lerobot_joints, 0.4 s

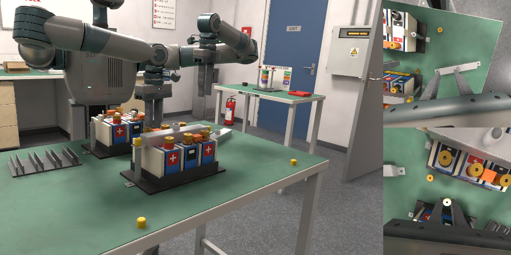R joints 103 7 -100 103 -80 79 -109, 507 77 86, 0 0 -100, 39 -92 0, 25. L joints 102 64 -77 131 -70 105 -80, 425 320 202, 0 0 -100, -50 87 0, 44. Torso joints 649. Base. Camera 1440 -287 378, -85 46 -26, 47 88 5
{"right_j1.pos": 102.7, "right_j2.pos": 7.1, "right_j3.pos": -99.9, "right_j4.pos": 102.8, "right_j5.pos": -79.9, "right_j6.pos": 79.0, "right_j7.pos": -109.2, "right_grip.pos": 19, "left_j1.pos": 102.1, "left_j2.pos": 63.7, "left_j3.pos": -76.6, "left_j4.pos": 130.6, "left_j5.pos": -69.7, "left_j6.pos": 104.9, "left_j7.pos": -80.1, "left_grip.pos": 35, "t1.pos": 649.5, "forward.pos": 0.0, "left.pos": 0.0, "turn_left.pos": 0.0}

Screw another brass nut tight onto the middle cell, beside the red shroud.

{"right_j1.pos": 108.6, "right_j2.pos": 11.7, "right_j3.pos": -90.5, "right_j4.pos": 112.2, "right_j5.pos": -72.0, "right_j6.pos": 86.1, "right_j7.pos": -129.0, "right_grip.pos": 7, "left_j1.pos": 102.1, "left_j2.pos": 63.7, "left_j3.pos": -76.6, "left_j4.pos": 130.5, "left_j5.pos": -69.8, "left_j6.pos": 104.8, "left_j7.pos": -80.1, "left_grip.pos": 35, "t1.pos": 649.4, "forward.pos": 0.0, "left.pos": 0.0, "turn_left.pos": 0.0}
